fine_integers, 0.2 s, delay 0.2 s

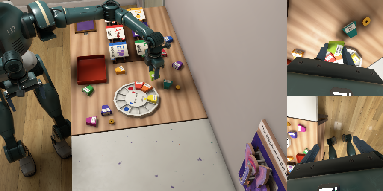R 417 3 227, 0 0 -100, 0 -100 0, 110. L 406 599 76, -2 0 -100, 100 -7 -2, 44. Base. Camera 1372 -56 1173, -58 36 -73, 53 85 0
41669,255,22683,31408,-23,13,11000,40635,59916,7574,-22916,-21312,211,4392,0,0,0

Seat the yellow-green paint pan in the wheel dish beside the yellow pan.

41681,244,22703,31415,-21,5,11000,49771,52341,7624,-19181,-24748,172,4023,1,-2,0
